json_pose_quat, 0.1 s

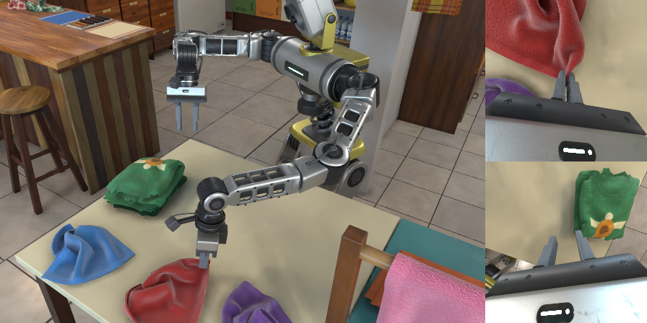R 470 -48 1050, 20 28 -94, 83 -56 0, 36. L 609 311 888, 13 -7 -99, -49 -87 0, 5. Base. Camera 901 957 1659, -44 -70 -56, -85 52 1
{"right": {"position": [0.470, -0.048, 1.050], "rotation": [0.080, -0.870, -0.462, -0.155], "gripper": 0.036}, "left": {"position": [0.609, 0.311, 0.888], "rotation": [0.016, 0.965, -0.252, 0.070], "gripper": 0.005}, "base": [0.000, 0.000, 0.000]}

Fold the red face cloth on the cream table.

{"right": {"position": [0.470, -0.043, 1.048], "rotation": [0.083, -0.862, -0.477, -0.153]}, "left": {"position": [0.581, 0.302, 0.900], "rotation": [0.019, 0.965, -0.252, 0.065], "gripper": 0.004}}
